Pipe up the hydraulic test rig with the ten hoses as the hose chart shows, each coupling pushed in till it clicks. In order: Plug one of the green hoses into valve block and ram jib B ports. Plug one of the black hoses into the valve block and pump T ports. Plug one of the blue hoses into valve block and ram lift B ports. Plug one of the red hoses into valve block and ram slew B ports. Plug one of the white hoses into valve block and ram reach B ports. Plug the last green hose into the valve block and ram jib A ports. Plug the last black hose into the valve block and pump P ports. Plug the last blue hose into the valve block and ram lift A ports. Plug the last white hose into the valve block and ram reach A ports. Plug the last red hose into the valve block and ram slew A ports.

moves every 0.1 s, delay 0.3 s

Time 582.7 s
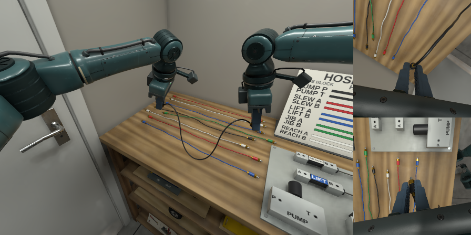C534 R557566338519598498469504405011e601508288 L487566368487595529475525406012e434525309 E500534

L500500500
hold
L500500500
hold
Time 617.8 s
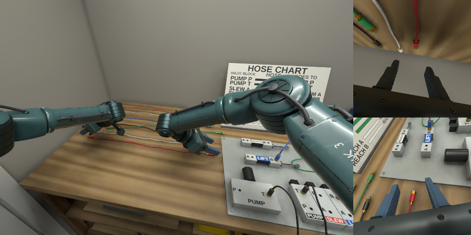C534 R536603353581557515518500402050e546534311 L403603380423557529465500406051e409546303 E500534

L500499500
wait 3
R498509503500500500477 L499510501500500500475
R497518506 L499520502
R497522506e488516499 L500525502e508510502
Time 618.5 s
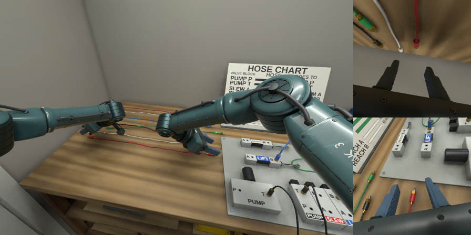C534 R536603353580558515518500402050e546534311 L403602380423557529465500406051e409546303 E500534

R498522503e490515499 L500522501
R499518501e496515500 L500518499
R500512500e500512501 L500513499
R500506500e500506500 L501507500501501500500
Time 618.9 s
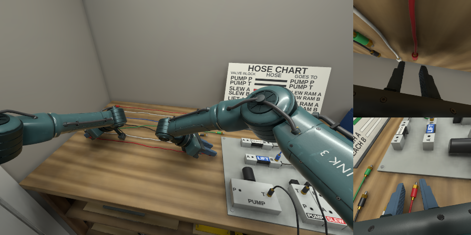C534 R535610355581557514518500402027e543539310 L403610380423557529465500406026e411549304 E500534

R500504500e502504500 L501503500500501500500
Re502502500
hold
hold
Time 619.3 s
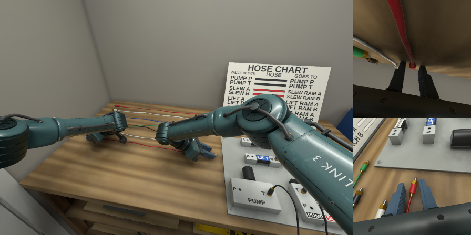C534 R534614356581557515518500402027e542543311 L403614381423557530465501406026e412552305 E500534

R500502500
R500501500500500501473
hold
hold
hold
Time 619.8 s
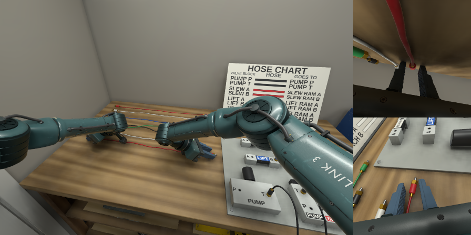C534 R534614356581557515518500402023e542544311 L403614381423557529465501406025e413552305 E500534

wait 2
R500500501
R496497502
R492495502
R493496501
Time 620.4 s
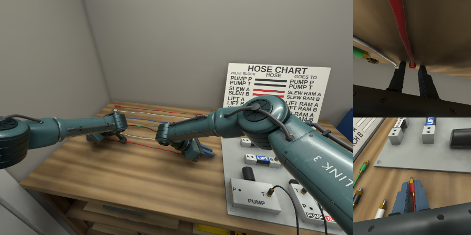C534 R534614356580558515518501402011e542543311 L403614381423557529465501406025e413552305 E500534

hold
hold
hold
hold
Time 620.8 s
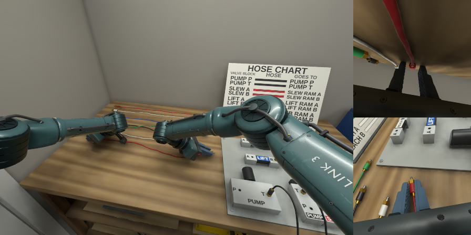C534 R532612356580558515518501402011e541543310 L403614381423557529465500406025e413552305 E500534

hold
R500501501
hold
hold
R499500501
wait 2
L502502500
L503501500499500500475
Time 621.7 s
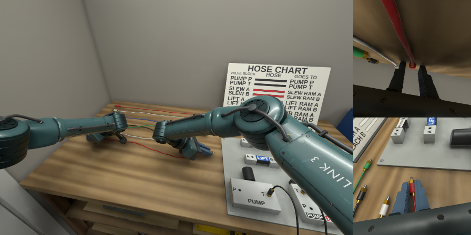C534 R532612356580558515518501402011e540543310 L403614381423557529465500406025e413552305 E500534

hold
hold
hold
R500498500 L500499499500500499500
R498491501 L505491497500500498500
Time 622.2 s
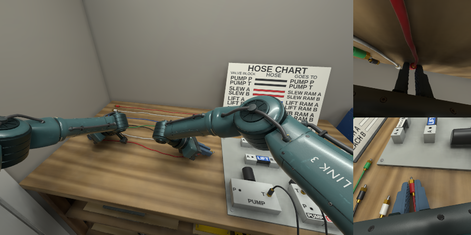C534 R532613356580558515518501402011e540543310 L403614381423556529465500406012e413552305 E500534

R496482502500500502500 L512479495501498497500
R498472502500501505500 L520470491503495495500
R502467503500502508500 L527467487504493492500
R505467504501502511500e523471501 L532467485505492490500
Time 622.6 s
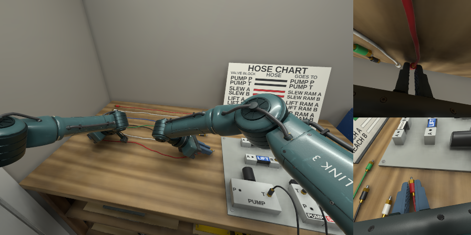C534 R531609356580559515518501402011e541541310 L406610379424558529466502406012e412549304 E500534

R507470505501502512500e526471498 L533469484505491489500
R509473504501503513500e526475498 L533472483506490489500
R509475504501503513500 L533474483506489488500
R510476504501502513500 L533476483506489488500
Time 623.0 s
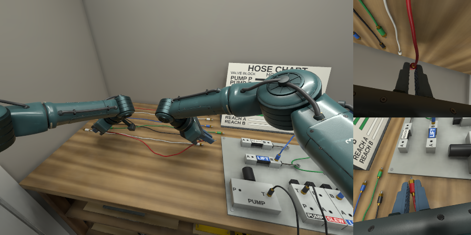C534 R533594358570570514515504401011e551528310 L419596373430567525477513403012e410541304 E500534

R511478503501502513500 L533477484506490488500e504488501
R512479503501502512500 L533478484506490488500e505480500
R511480504500502512500 L533478484506490487500e505476499
R511480504500503513500 L532479484506490487500e506477499
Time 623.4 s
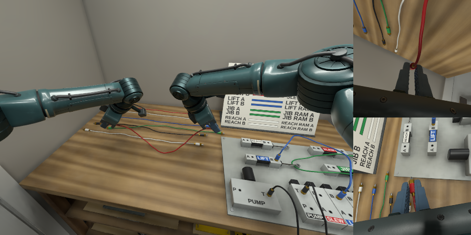C534 R537584360555582512510508401011e564520308 L434585366439576522496525403012e411537304 E500534

R512480504501503513500 L532480484506490488500e506474497
R512481503501502513500 L531481484506490488500e507473496
R512482503501502513500 L532481484506490488500e506478496
R512482504501502512500 L532481484505490487500e505487498
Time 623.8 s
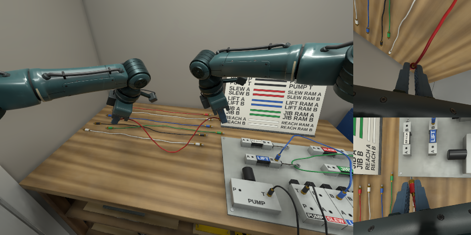C534 R541576361541591511505510401011e573517306 L446577359450584522514532406012e413529304 E500534

R512483504501503512500 L530482486505490488500
R510486502501502510500 L524486489505492490500
R507490502501501507500 L518490492504495493500
R503495501500501504500 L509495495
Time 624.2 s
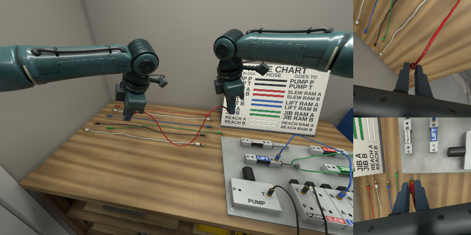C534 R547567363521597511499512401011e586515301 L462567352464590523536536414012e416519302 E500534

L502498499500499499500
R500500500500500500500
L500500500
hold
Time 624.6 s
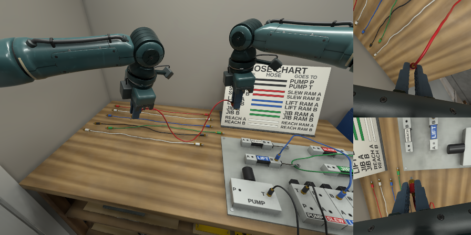C534 R549564363514598512497512401011e589515299 L467564349469592525543537417012e417518302 E500534

hold
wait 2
B500496498
B500491496
B499486495
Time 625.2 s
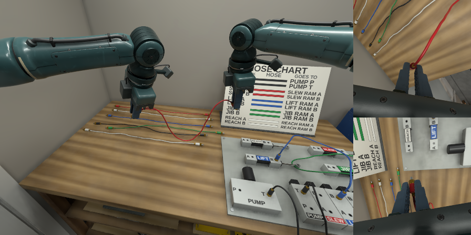C534 R549564363514598512497512401011e589515299 L467564349469592524543536417012e417518302 E500534

B498482494
L500500500 B498478492
B498475490
B497472489
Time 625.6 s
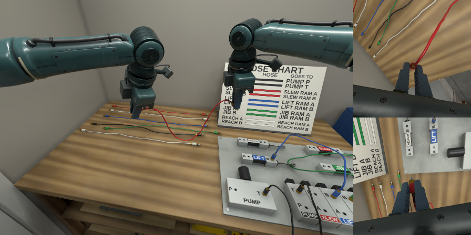C534 R549564363514598512497512401011e591515299 L467565349469592524543536417012e418518302 E500534

B497469488
B497466487
B497464486
B497463486
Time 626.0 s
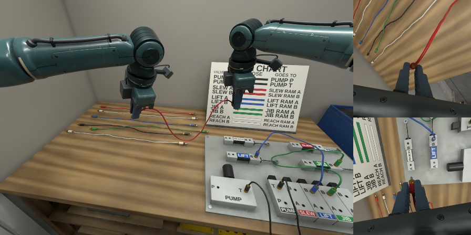C534 R549564363514598512497512401011e592515299 L467565349469592524543536417012e419518302 E500534

B496463486
B496464486
B497464486
B497466487
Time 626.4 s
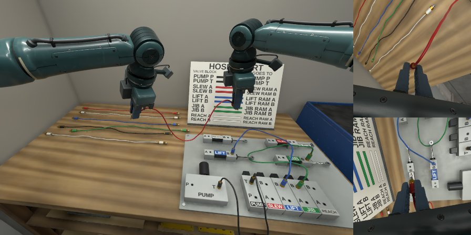C534 R549564363514598512497512401011e589515299 L467565349469592524543536417012e417518302 E500534

B497468488
B497470488
B498473489
B498476491
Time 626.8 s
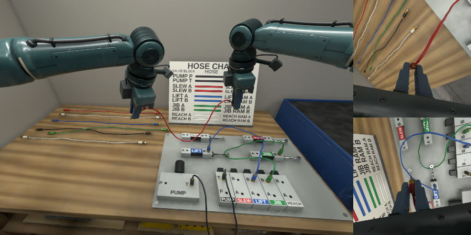C534 R549565363514598512497512401011e589515299 L467565349469592524543537417012e417518302 E500534

B498481493
B498485494
B499489496
B500494498
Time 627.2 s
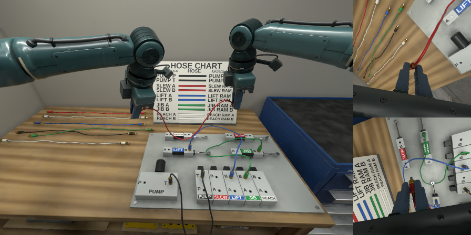C534 R549565363514598512497512401011e590515299 L467565349469592524543537417012e418518302 E500534

hold
hold
hold
hold
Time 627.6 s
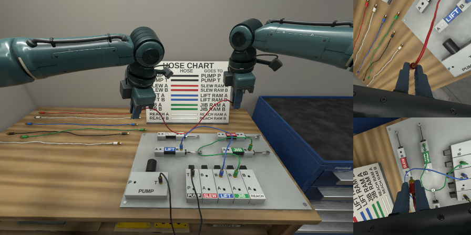C534 R549565363514598512497512401011e589515299 L467565349469592524543537417012e416518302 E500534

hold
hold
R503502502500501503500 L508502495502497497500
R508504504500502507500 L518504491504494493500
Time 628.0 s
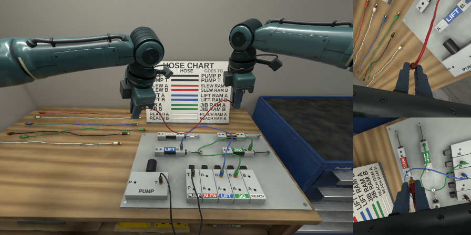C534 R549564363514598512497512401011e589515299 L467565349469592524543536417012e417518302 E500534

R512506505500502511500 L527505487505492490500
R513508506500503513500 L532506484506490487500
R513508507500503514500 L534508483507489486500
R514509508501503514500 L534509483507489486500
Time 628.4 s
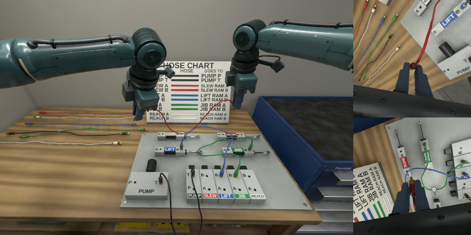C534 R551566364508599511495512401011e594517298 L472566347474593526550537422011e418519303 E500534

R514510507501503514500 L534509483507490487500e510503504
R514510507500503514500 L534509483506489487500e510502504
R514511507500503514500 L534510484506489486500e511503504
R514512507500503514500 L533511484507489486500e513506505
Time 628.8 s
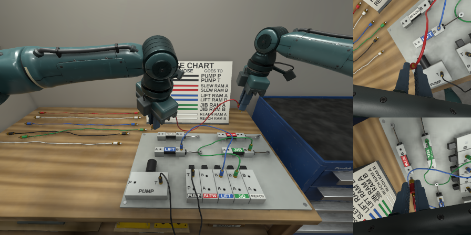C534 R557569367487598512488510401011e602524295 L487569339488594533569532435011e421521305 E500534

R514514507500503514500 L533512483507489486500
R514516507501503513500 L533514483507489486500
R514520507501503513500 L533517484507489487500
R514523507500503514500 L533520484507490487500
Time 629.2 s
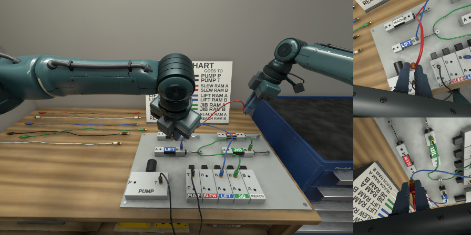C534 R562574370469594512483507402011e606529294 L500573333499591541583524449011e425523306 E500534

R513529506500502512500 L532527485507490487500
R511534505500502510500e501519500 L528533486506490488500
R506530504500502506500 L519532490504494492500
R502521502500501503500 L509526495502497496500e512513501
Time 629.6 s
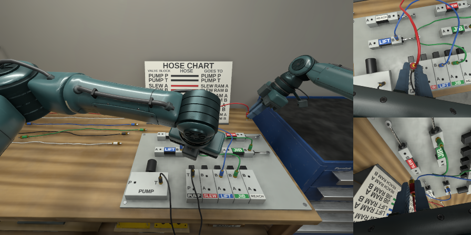C534 R568584374449585514477502403011e609541292 L516582325511585552594509467011e438530310 E500534

R500511500 L502515498501499498500e505505500
Le501504500
L500500500
hold
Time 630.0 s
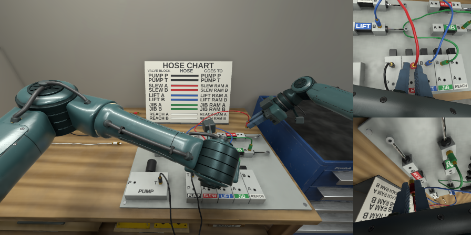C534 R571595375442580515475500403011e609545292 L523594322514580558597500475011e444536311 E500534

hold
hold
hold
R500499499
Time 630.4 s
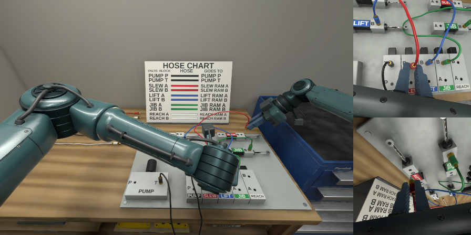C534 R571595375442580515475500403011e609546292 L523595322515580558597500475011e444537311 E500534

hold
hold
hold
R497505502 L500506504
R494511503 L501511507
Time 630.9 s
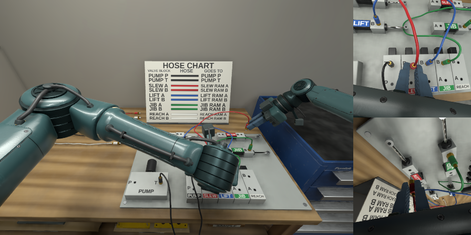C534 R571595375442580515475500403011e609545292 L523595322515580558597500475011e444537311 E500534

R493513503 L501513507
R495510502 L501511504
R497507501 L501508502
R499506500 L500506501
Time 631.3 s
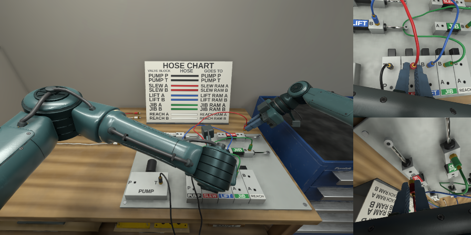C534 R569599376442580515475500403011e608547293 L524599324515580558597500475011e444540311 E500534

R500506500 L500506500
R500506500 L500506500
R500504500
hold
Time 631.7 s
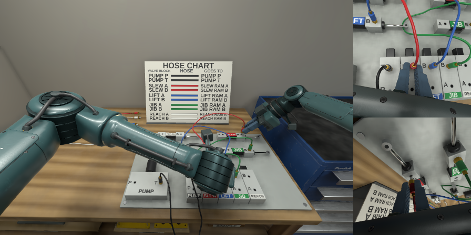C534 R568602376442580515475500403011e607549294 L524602325515580558597500475011e444542311 E500534

hold
R500507500 L500507500
R500512500 L500511500e503503500
R500515500 L500514500e502503501
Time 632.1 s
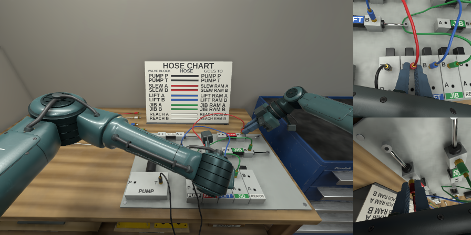C534 R568602376442580515475500403011e607549294 L524602325515580558597500475011e444542311 E500534

R500518500 L500517500
R500518500 L500516500
R500514500 L500513500
hold
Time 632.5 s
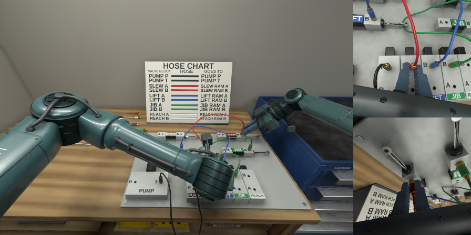C534 R568603377441579516475501403011e607550295 L524604325515579560597500475012e445542312 E500534

R500513500 L500512500
R500506500 L500506500
R500500500 L500499500
R500498500 L500498500
R501498500500500499500
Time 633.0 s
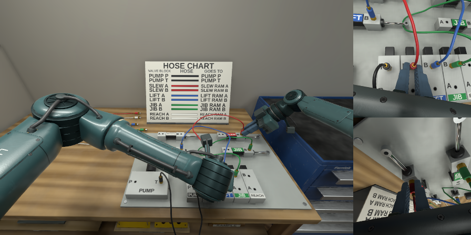C533 R568604377441579516475501403011e607551295 L524604326515578560597500475012e446542312 E500534

hold
hold
R500499500
R500499500500500500511 L500500500500500500511
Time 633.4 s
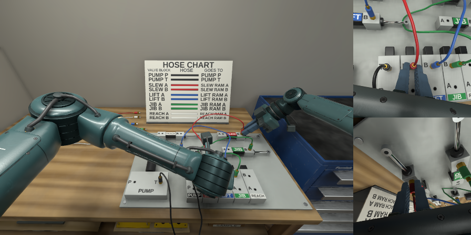C534 R568603376442580515475500403011e607550293 L524604325515581557597500475012e445542311 E500534

hold
R500500500
hold
R501500500 L500499499
R506491498 L498489493
